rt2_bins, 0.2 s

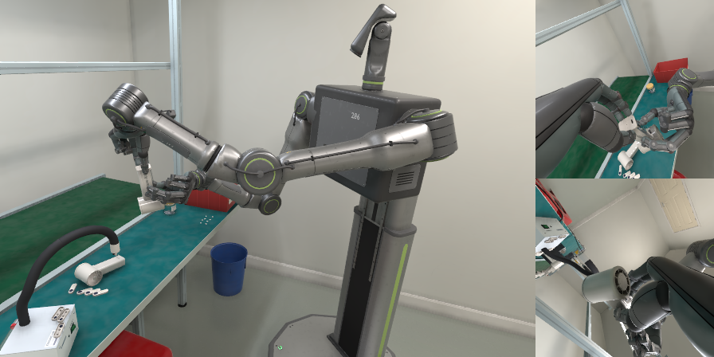R 692 -183 336, 95 12 30, -8 99 -12, 23, tips 19 35 147, 28 75 149, 8 76 149, -12 51 67, -26 49 61. L 708 -173 415, -14 -18 -97, -1 98 -18, 27, tips 18 -34 148, 28 -78 149, 7 -79 150, -12 -51 67, -26 -50 61. Camera 829 779 731, -45 -82 -35, -88 46 7

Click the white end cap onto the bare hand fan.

0 128 128 128 128 128 128 238 128 128 128 128 128 128 128 128 128 128 128 128 128 128 128 128 128 128 128 128 128 194 128 128 128 128 128 128 129 127 128 128 128 128 128 128 128
